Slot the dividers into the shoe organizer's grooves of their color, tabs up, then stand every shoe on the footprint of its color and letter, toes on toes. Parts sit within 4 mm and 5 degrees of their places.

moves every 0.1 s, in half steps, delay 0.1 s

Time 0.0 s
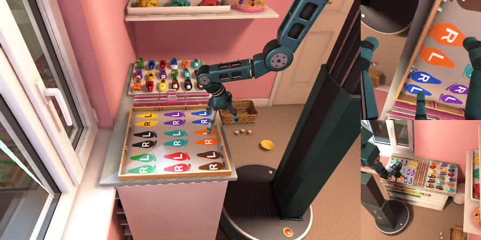C541 R538673447500600500400500506147t500416653i573542653m427542653e580589436

hold
R497496503501498502500t500506500i495497500m505497500
R495490507502494506500t500512500i490494500m510494500
R484482519506484510500t500511500i490494500m510494500
R472470535510470515500t500509500i491495500m509495500
R450458553512456514500t500506500i491495500m509495500
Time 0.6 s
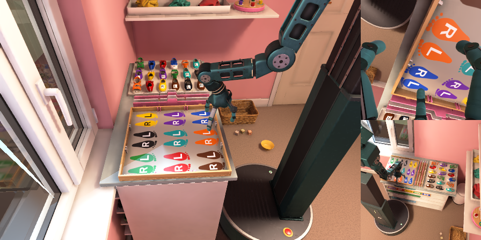C541 R536670450495600503400495498127t500428653i562536653m438536653e582589436

R436452570512442505500t500505500i491495500m509495500
R424448580514434498500t500505500i491495500m509495500
R422450585513432494500t500507500i491495500m509495500
R422450585512430495500t500508500i490494500m510494500
R422452585510430497500t500508500i490494500m510494500
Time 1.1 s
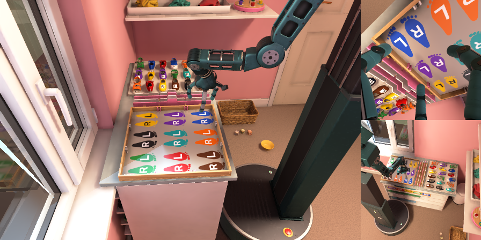C541 R518658469489599508416495446100t500438653i549528653m451528653e574587438

R424452586509428498500t500508500i490494500m510494500
R422454587507428499500t500508500i490494500m510494500
R422456587506428500500t500508500i489494500m511494500
R419458587504428502500t500510500i489494500m511494500
R427466581503434503500t500512500i489493500m511493500
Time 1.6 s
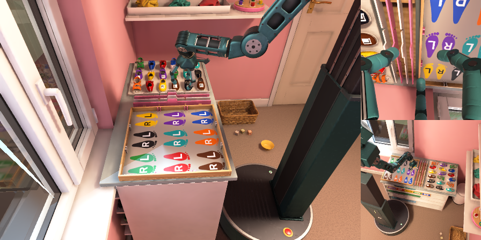C541 R498646491486599505465500406067t500451653i533519653m467519653e562581446

R436472570501442504500t500512500i489493500m511493500
R453484550500456506500t500513499i488493499m512493499
R470492533500472506500t500513499i488493499m512493499
R485500516500486503500t500513500i495497500m505497500
Rt500512500i496497500m504497500
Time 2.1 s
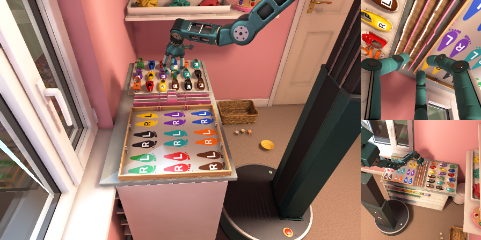C541 R485641505483599499504500400027t500471652i516509652m484509653e553574456

Rt500512500
Rt500503498i492495497m508495497
Rt500499500i499500500m501499500
R500504500t500503499i497498498m503498498
R500514500t500513495i488493492m512493492e500516500
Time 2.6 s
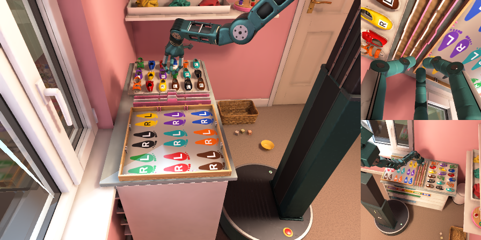C541 R484641505483598499505500400013t500480652i511506652m489506652e553573457

R500530500t500521490i477487484m523487484e500532500
R500544500t500498502i505503503m495503503e500544500
R500554500t500494503i503502502m496502502e498544501
R500556500t500494504i507504504m492504504e498544501
R500548500e500544500
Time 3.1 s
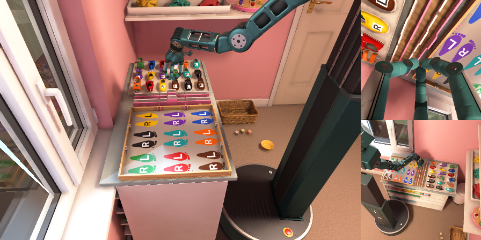C541 R485651505483598499505500400006t500486651i509505650m491505650e553581457

R500542500m497502502e500544500
R500540500e500544500
R500544500e500544500
R500544500e500544500
R500544500e500544500
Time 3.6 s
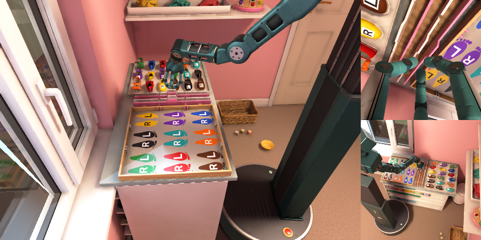C541 R484663505483598499505500400014t500485653i513507653m487508653e553592457

R500542500e502544499
R500538500e502544499
R502530499e503546497
Re502528499
R500504500
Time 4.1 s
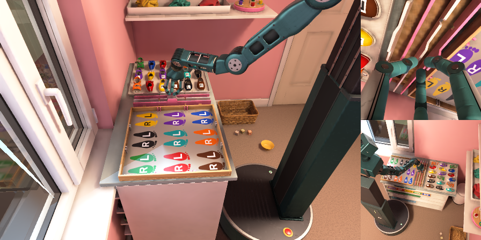C541 R485672505483598499505500400014t500485653i513507653m487508653e553604457

hold
hold
hold
R500510500
R501520502
R503524500
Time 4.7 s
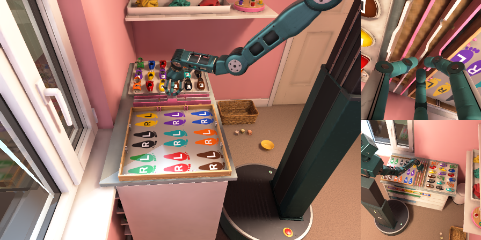C541 R485673505483598499505500400014t500485653i513508653m487508653e553605457

R502522499
R500518500
R500514500t500503500i497499500m503498500
R500510500t500506500i496497500m505497500
Ri495497500
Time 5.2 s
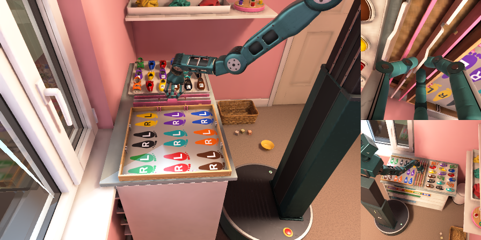C541 R485678505483598499505500400012t500485653i513507653m487507653e552604458

R500502500t500500499i495497500m501499500
Ri494497499m500500499
Rt500503499m502499499
Rt500515494i485491490m516491491
R500496500t500525486i473485478m528484479
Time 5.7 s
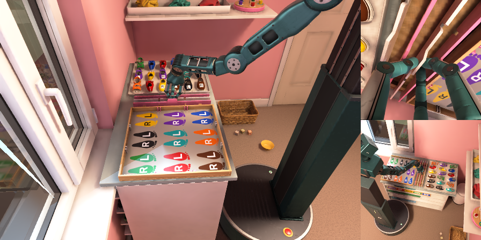C541 R485679505483598499505500400006t500486653i508505654m490506653e552604458

R500488500t500532478i466480466m534481469
R500474500i467481468m531482471
R500462500t500532478i468481469
R500450500i469482470m531482470
R500446500
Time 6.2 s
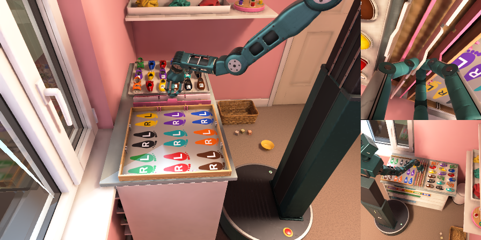C541 R485674505482598499505500400000t500488653i505503651m494503651e553605457

R500454500
R500470500
R500486500
hold
R500498500
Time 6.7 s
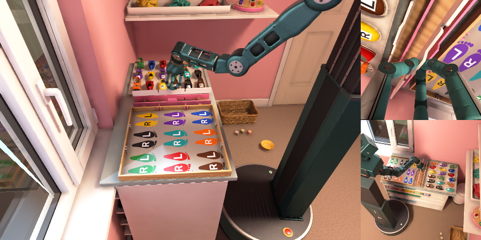C541 R485664505483598499505500400000t500488653i505503651m494503651e554606457

hold
R500498497
R501496489
R501492476
R501490452
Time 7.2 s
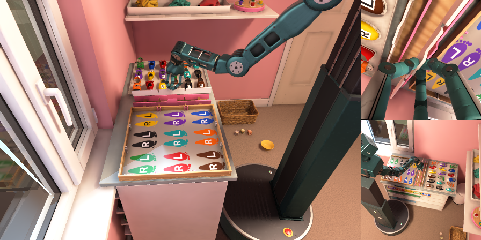C541 R485664504483598499505500400000t500488653i505503651m494503651e554606456

R503488426i470482471
R505490401
R504492384501500502500
R504494375
R506496374502500499500
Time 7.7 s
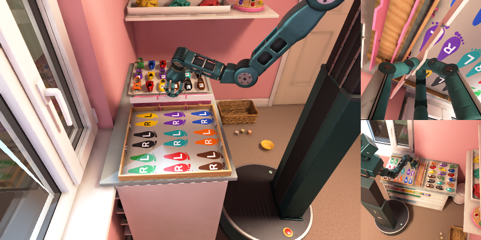C541 R486661481482598500505501400000t500488653i506503651m494503651e559612446

R506498374
R504500375
R504502375500502500500t500532477i470481472
R504504375
R504506375500500500500
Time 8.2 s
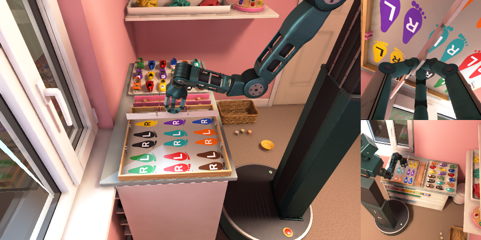C541 R487661448482598502504503400000t500488653i506503651m494503651e564615433

R505508380
R504508394i470482472
R504510412500500500500
R502510441i471482473
R501510465i471482473
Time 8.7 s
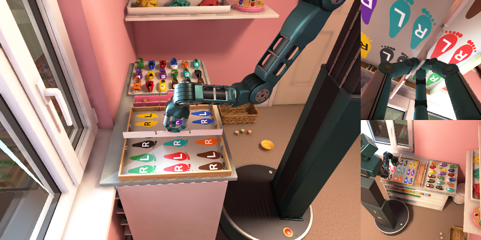C541 R489663421482598503504504400000t500488653i506503651m494503651e563614422

R500506484i471482473
Ri471482473
Ri471482473
Ri471482473m531481469
R500500500i471482473
R503510500500498497500i471482473
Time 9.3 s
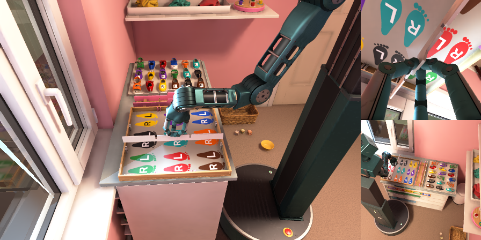C541 R489664418482598502504503400000t500488653i506503651m495503651e562613420

R503518500500498494500i471482474
R503524500i471482474
R500524500i471482474m532481469
R500522500i471482474m532481469
R500518500i472482474
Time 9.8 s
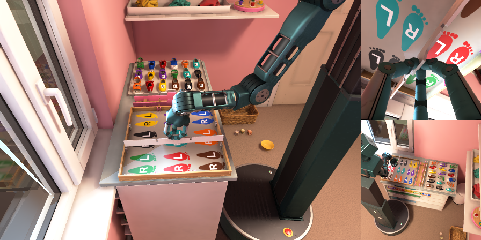C541 R489669418484599503505503400000t500488653i506503651m495503651e562613420

R500514500i472482474
R500512500i472482474m532481468
R497510500i472482475m532481468
R496508501i472482475m532481468
R497510500i472482475m532481468
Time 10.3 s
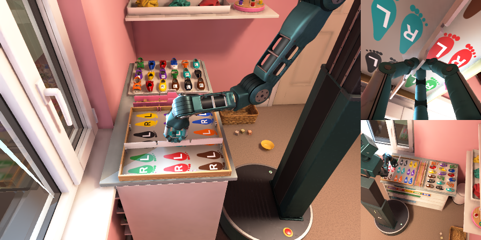C541 R489673418485599502505503400000t500488653i506503651m495503651e562613420

R497512500i472482475m532481468
R497512500i472482475m532481468
R497514500500500503500i468481469m531481469
R497514500500500506500
R499514498500500506500m531482471
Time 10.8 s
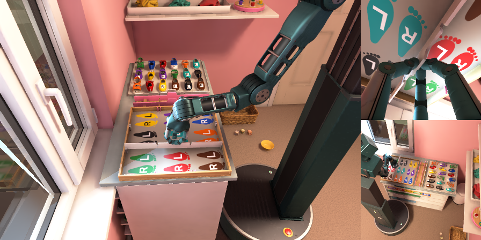C541 R490676418484599502505503400000t500488653i505503651m495503650e562613420

R497512500
R497512500500500503500
R497508500
hold
R500502500
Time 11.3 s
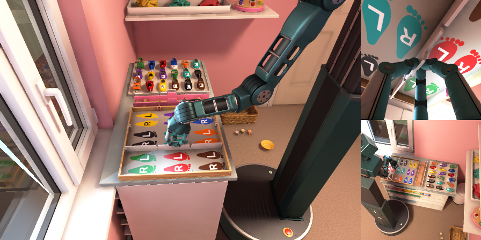C541 R489679418481598502505503400000t500488653i505503651m495503651e563614420

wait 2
R497498500t500518490i482490486m517490487
Rt500501500i499500500m501500500
R497496500t500499500i501500500m499500500
Rt500499500i501501500m499501500
Rt500499499i501501499m499501499
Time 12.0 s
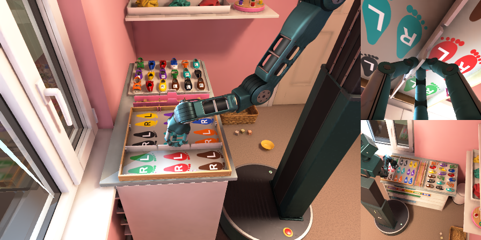C541 R489679418481598502505503400003t500486654i507504652m493504651e563614420

Rt500499499i501501499m498501499
Rt500496499i507504500m494503501
Rt500496499i508505501m493504502
Rt500498500i506503501
Rt500501500
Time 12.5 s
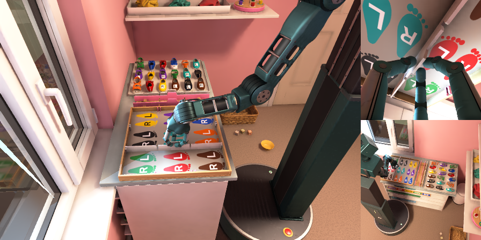C541 R489678418481598502505503400015t500481653i513507652m488507652e563614420

Rt500502500
hold
hold
hold
hold
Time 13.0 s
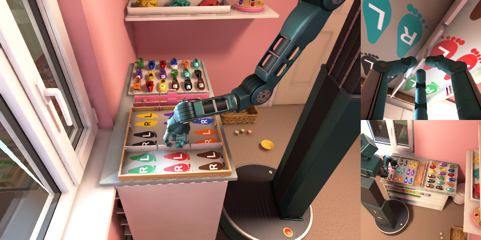C541 R489678418481598502505503400018t500483652i515509652m485508652e563614420

hold
hold
R497492500
R497482500
R497472500
R499470498t500502500i498499500m501499500
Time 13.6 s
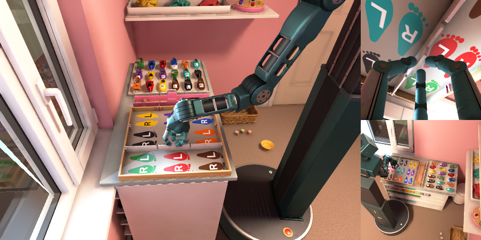C541 R489676418481598502505503400018t500483652i515509652m485508652e563614420

R498474491500494500500t500505498i494497497m506497497
R497480481500484497500t500502500i498499500m501499500
R495484457499468493500t500504498i494497497m506496497
R490484433501452489500t500498501i502501501m498501501
R487490411503438485500t500498501
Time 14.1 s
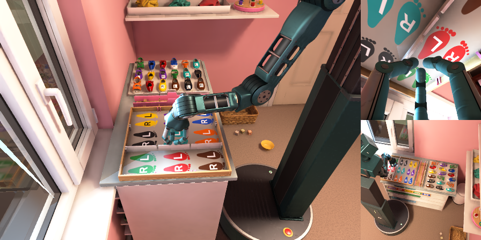C541 R488670411484599499521502402008t500487651i510506651m490506651e563613419

R487498398506428482500t500498501i503502502m497502502
R488504403505432485500
R489510420505442488500
R493514446503460492500
R497514469502478496500
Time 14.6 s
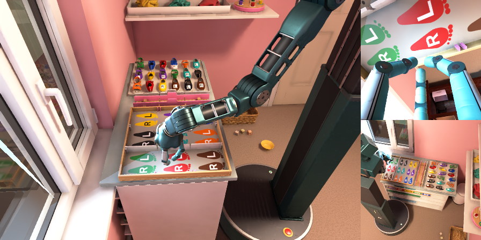C541 R485671389499600499570501429014t500485652i513508652m487508653e557608409

R500510487500492500500
hold
R501500502500500500500
hold
R498500501
hold
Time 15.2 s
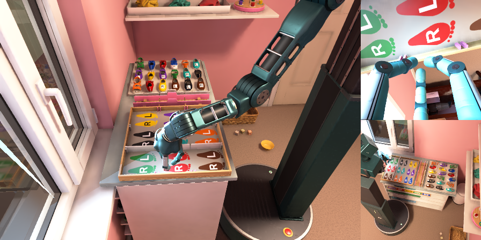C541 R485672386500600500575500434014t500485652i513508652m487508653e555606407

hold
hold
B499500495
B498500486
B496500474
R501500502 B494500463
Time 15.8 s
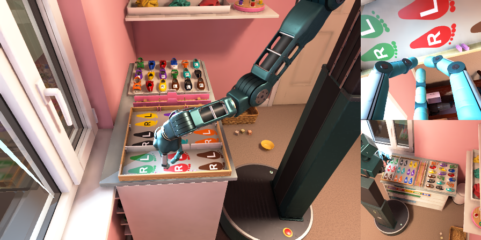C541 R484673389500600500573500432014t500485652i513508652m487508653e555606408

B492500453
B490500444
R500498503 B489501437
B488501430
B487501425
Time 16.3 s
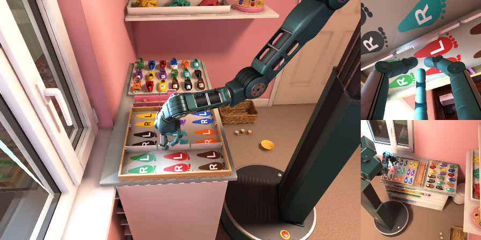C541 R484672415500600500559500419014t500485652i513508652m487508653e556606419

B486501421
R501500502 B486501418
B486501416
B486501416
B486501418
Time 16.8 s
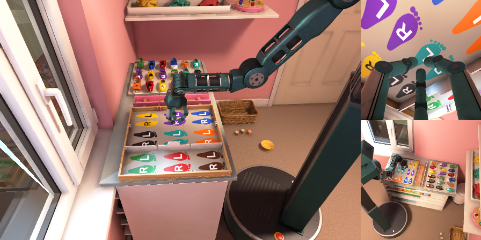C541 R492672453500600500533500406014t500485652i513508652m487508653e562606436

B487501421
B487501425
B488501430
R499500498 B489501437
B491501445
